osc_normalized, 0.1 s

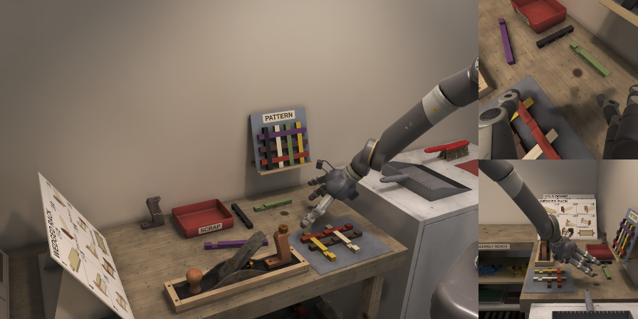R 657 -175 70, 57 27 -77, 45 -89 2, 148, tips 0 -85 177, 30 125 157, 0 86 178, -30 125 156. Base. Camera -20 894 793, 62 -67 -41, -73 -68 1

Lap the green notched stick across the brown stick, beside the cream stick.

[0.079, 0.001, -0.028, 0.003, 0.010, -0.171, -1.00, 0.000, 0.000, 0.000, 0.000, 0.000, 0.000, 0.000, 0.006, -0.003, 0.000, 0.000, 0.000, 0.000, 0.000, 0.000]
